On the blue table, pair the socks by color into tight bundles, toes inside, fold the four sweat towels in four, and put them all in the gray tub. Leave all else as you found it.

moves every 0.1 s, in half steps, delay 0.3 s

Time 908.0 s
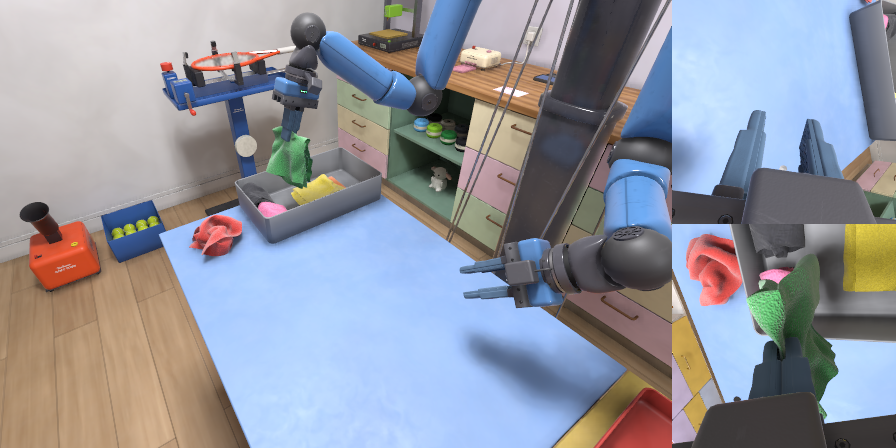C538 R469597456472594480576535555004e554581481 L553618357433561542494440579030e637584398

R482534522497502506500
R486526517497502503500
R493514510
hold
R501500499
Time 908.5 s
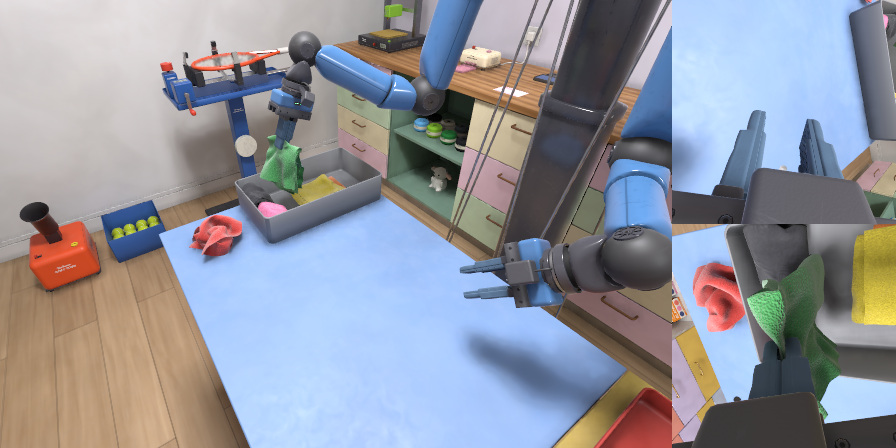C538 R463607463467592477576540551004e556582483 L553618357433561542494440579030e637584398

hold
hold
hold
hold
hold
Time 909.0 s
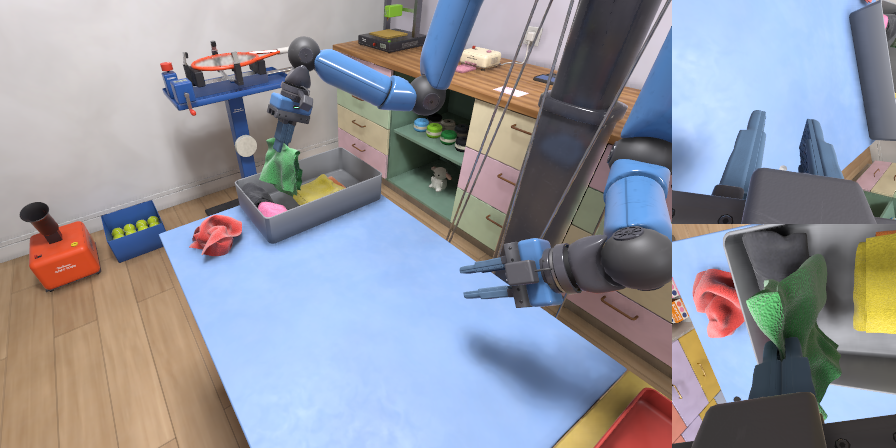C538 R462608463467591477576540551004e557582484 L553618357433561542494440579030e637584398

hold
R500506500497500506500
R499516501495502509500
R501522501492502511500
R501526501492500514500
R501528501490500516500
R499528501490500516500
R499526501490500516500
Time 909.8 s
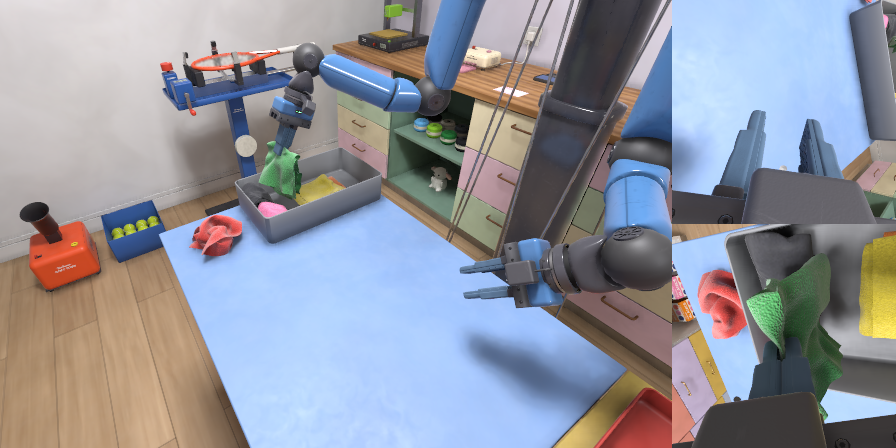C538 R462612463460588473573548549004e563583484 L553618357433561542494440579030e637584398

R500526500489500517500
R499526499486500520500
R497524497485500522500
R499526499489500517500
R500526500493500510500
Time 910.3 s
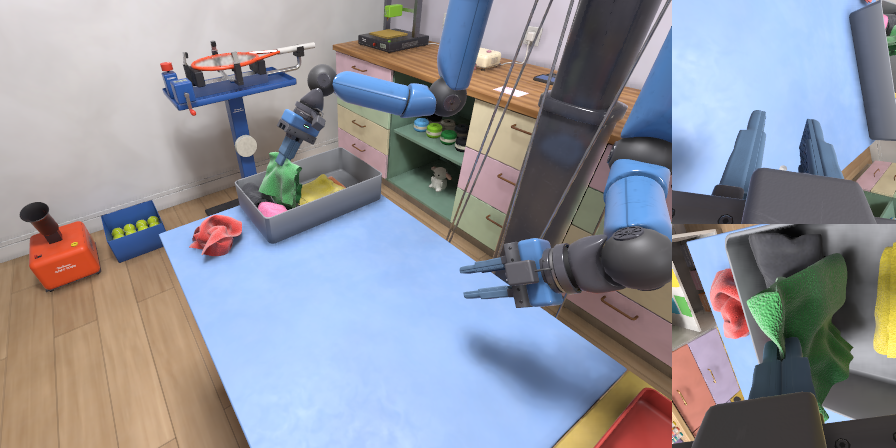C538 R462620463447577465564564543004e574584485 L553618357433561542494440579030e637584398

R503526503497500506500
R509524505
R516518510501500499500
R519512512501500496500
R517508511501500496500
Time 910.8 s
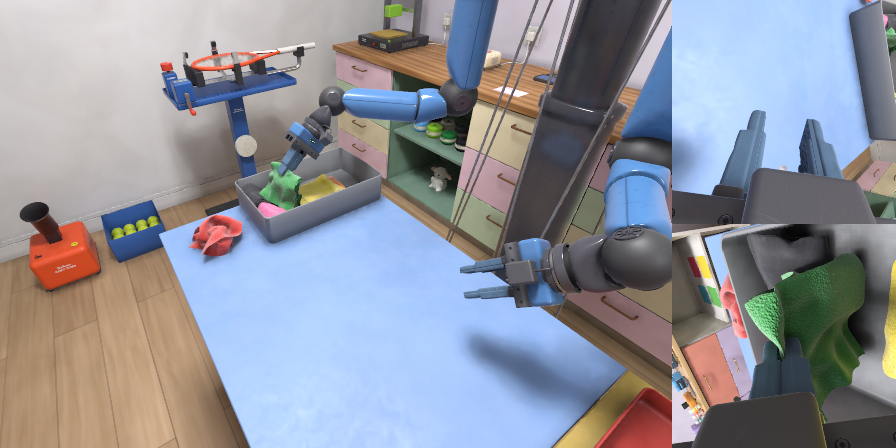C538 R462627464439568459556573538004e578584485 L553618357433561542494440579030e637584398

R514506508503500497500
R509504505
hold
hold
hold
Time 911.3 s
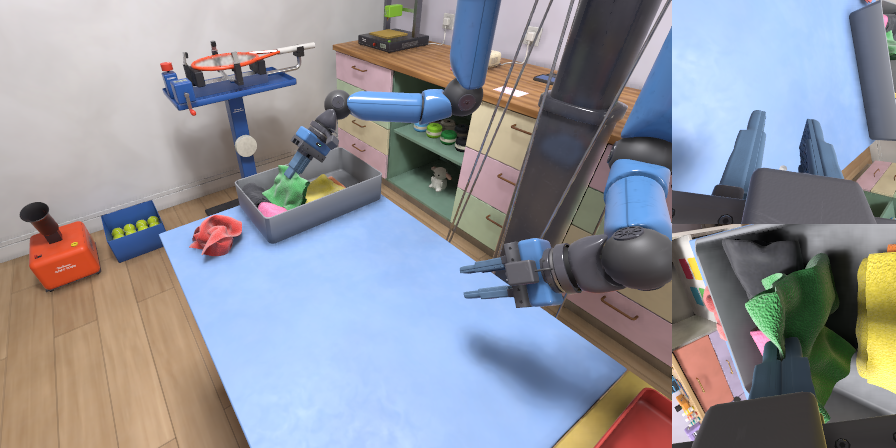C538 R467630466441570461558571540004e581584485 L553618357433561542494440579030e637584398

R500498500
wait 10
R507500504501500496500
R511500508503500494500
R516502510504500493500
R519502512505500491500
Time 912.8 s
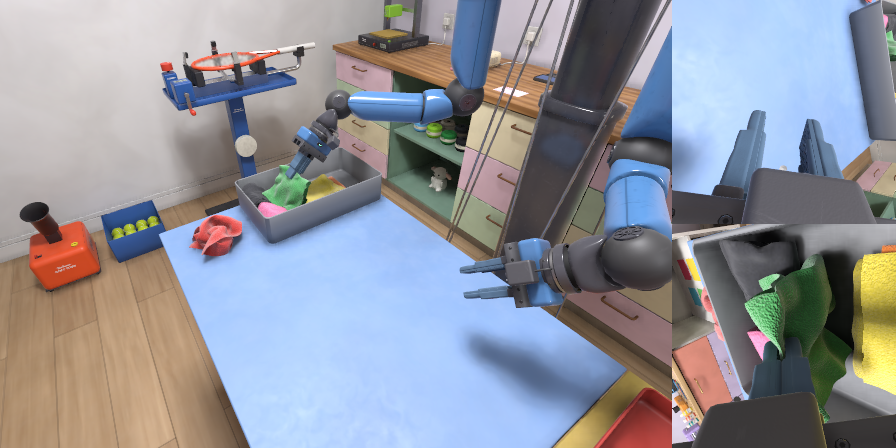C538 R468630467442572461559570540004e581584485 L553618357433561542494440579030e637584398

R520502514505500491500
R519502512504500493500
R519504512504500493500
R519504512505500491500
R520502511505500491500
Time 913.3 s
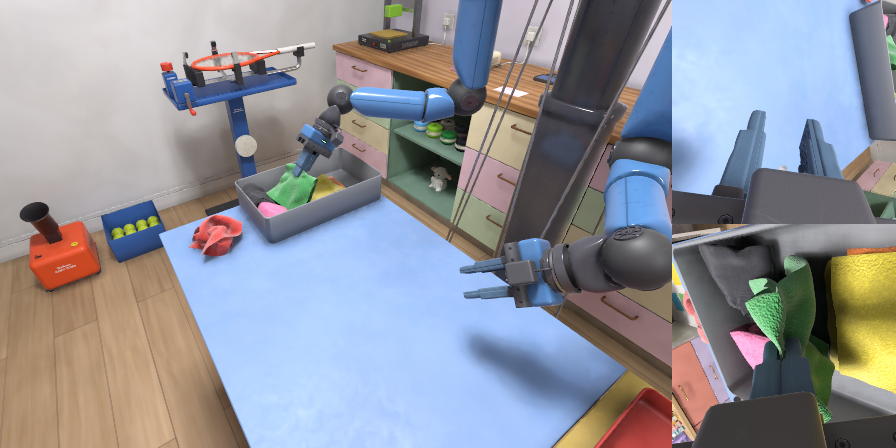C538 R472631470447577464564564543004e583584485 L553618357433561542494440579030e637584398

R519502512505500491500
R517504511504500493500
R511502508503500494500
R507500504
hold
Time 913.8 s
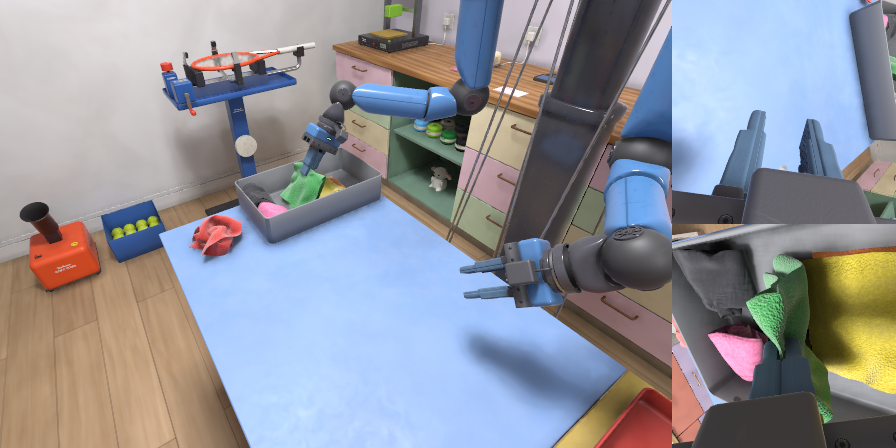C538 R477632473453582468568557546004e584584484 L553618357433561542494440579030e637584398

R500500500
hold
hold
R504502501503500497500
R509506505504500496500
R511508508503500494500
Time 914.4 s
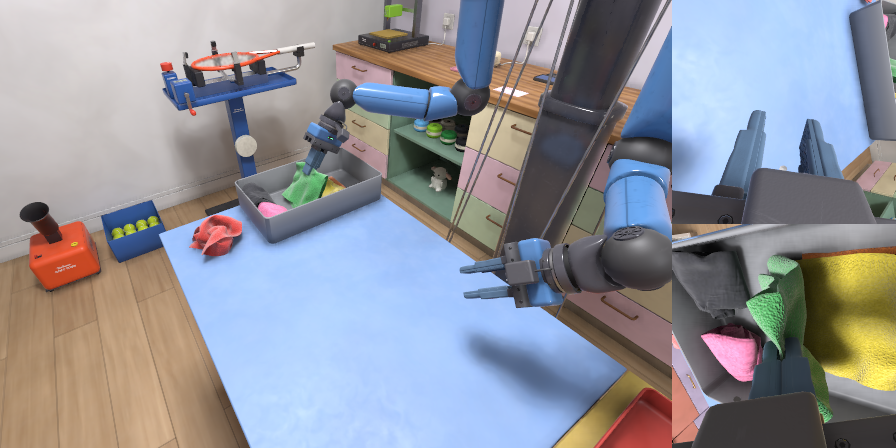C538 R478632474454583469569555546004e585584484 L553618357433561542494440579030e637584398

R514510511504500493500
R514512511507500493500
R516512510507500493500
R514512508505500491500
R514514508505500491500
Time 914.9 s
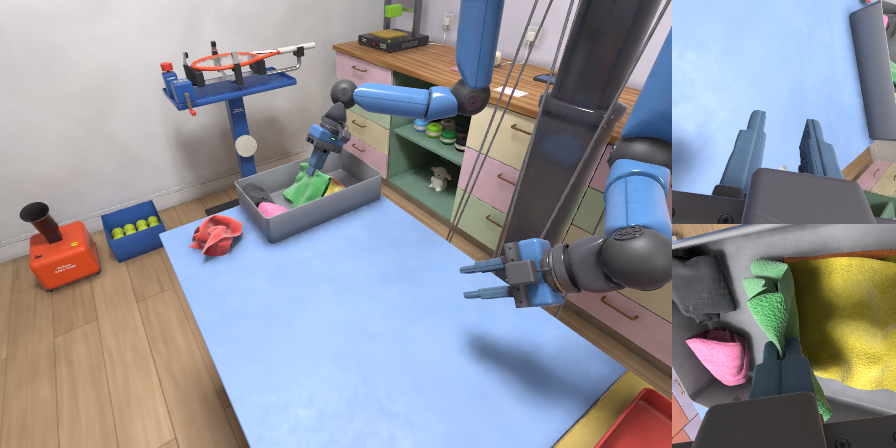C538 R482635476459587473573549549004e585584484 L553618357433561542494440579030e637584398

R513516510507500490500
R514516511507500490500
R516516510507500490500
R516518510508500489500
R511516508508500489500
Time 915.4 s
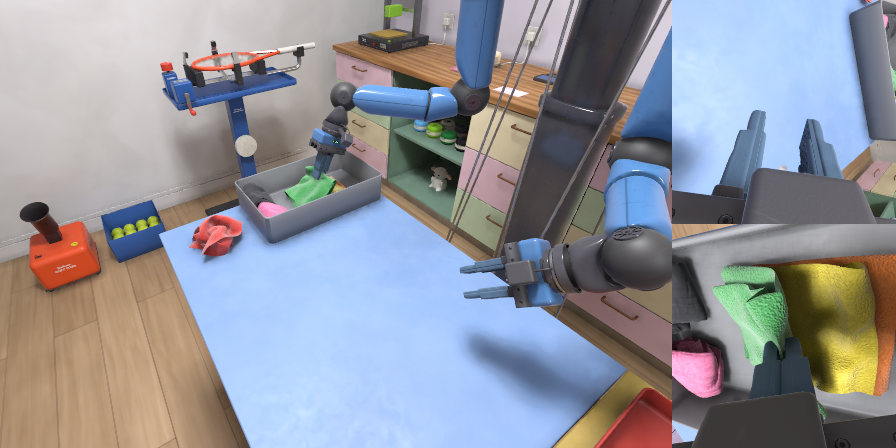C538 R486639479467592479576539551004e584584484 L553618357433561542494440579030e637584398

R510514507507500490500
R509512505505500491500
R506510503503500494500
R501504501501500496500
hold
